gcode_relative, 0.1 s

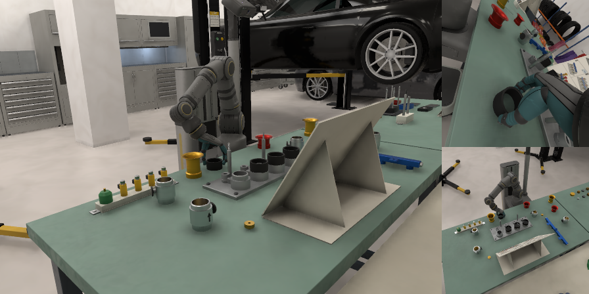R 233 -278 25, 0 0 -100, 63 77 0, 55, tips 13 5 105, 18 74 106, 4 72 105. Base. Camera 1095 -1092 419, -68 67 -28, 71 70 -4

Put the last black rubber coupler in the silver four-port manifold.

G91 G1 X0.0 Y0.0 Z0.0 A0.0 B0.0 C0.0 S54.0
